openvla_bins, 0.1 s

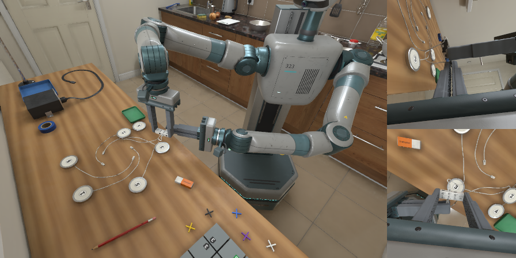R -110 6 695, -1 75 66, -91 -28 30, 54. L -88 -4 722, -97 -18 18, 1 -75 -66, 4. Camera 574, 1 -75 -66

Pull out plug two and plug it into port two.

129 127 130 128 128 128 88 128 128 128 128 128 128 0
